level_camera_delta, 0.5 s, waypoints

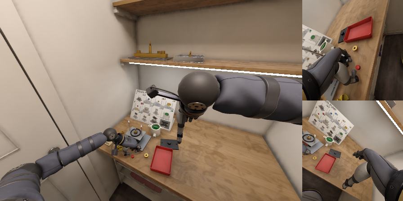R 114 270 283, 0 100 0, 38 0 93, 96, tips 15 -12 123, 21 106 124, 4 106 125, -13 107 122, -28 104 102. L -122 624 416, 0 100 0, -95 0 -32, 17, tips 17 -24 107, 17 -69 108, 7 -43 74, -10 -41 65, -21 -40 58. Base. Camera 653, 0 48 88, 100 0 0

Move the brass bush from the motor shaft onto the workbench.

R500500500500500500500t500500500 L501373610500495501501t500500500i500500500m500500500r500501501l500501501 B500500500
